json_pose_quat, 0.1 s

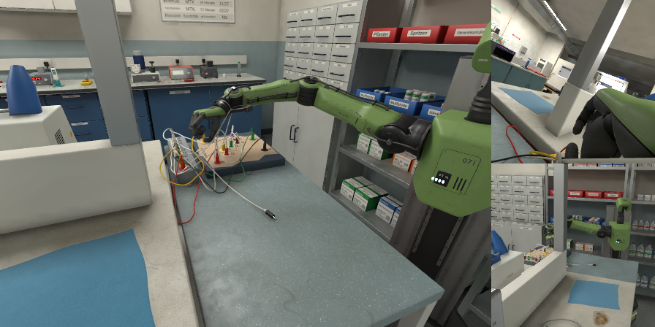R 563 -548 125, 53 26 -80, 81 10 57, 6, tips 18 31 106, 18 62 108, 6 43 74, -10 40 66. Base. Camera 906 97 411, -56 -70 -45, -78 63 1
{"arm": {"position": [0.563, -0.548, 0.125], "rotation": [0.128, 0.606, 0.731, 0.285], "gripper": 0.006, "thumb": [0.018, 0.031, 0.106], "index": [0.018, 0.062, 0.108], "middle": [0.006, 0.043, 0.074], "ring": [-0.010, 0.040, 0.066]}, "base": [0.000, 0.000, 0.000]}

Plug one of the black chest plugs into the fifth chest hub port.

{"arm": {"position": [0.559, -0.499, 0.126], "rotation": [0.067, 0.574, 0.756, 0.307], "gripper": 0.007, "thumb": [0.018, 0.032, 0.106], "middle": [0.006, 0.044, 0.074]}, "base": [0.000, 0.000, -0.002]}
